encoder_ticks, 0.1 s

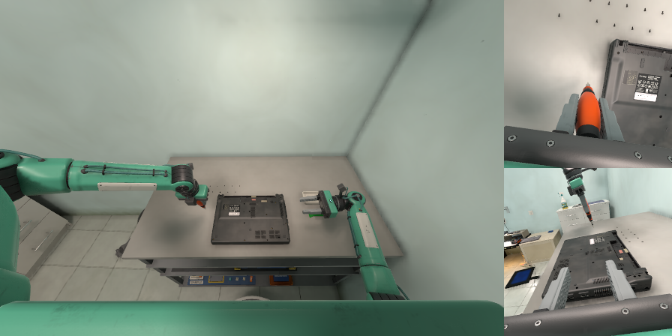R joints 10 18 5 79 -80 99 -90, 526 -228 118, -1 99 -12, 100 1 0, 50. L joints 87 48 -116 114 64 -60 -107, 531 221 138, 20 -3 -98, -3 -100 2, 26. Torso joints 767. Base. Head 0 46. Camera 136 0 759, 69 0 -72, 0 -100 0
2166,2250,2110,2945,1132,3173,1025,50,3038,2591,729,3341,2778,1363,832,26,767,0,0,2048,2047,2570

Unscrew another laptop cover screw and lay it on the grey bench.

2166,2250,2110,2945,1133,3173,1025,50,3066,2554,699,3351,2847,1360,532,0,767,0,0,2048,2047,2570
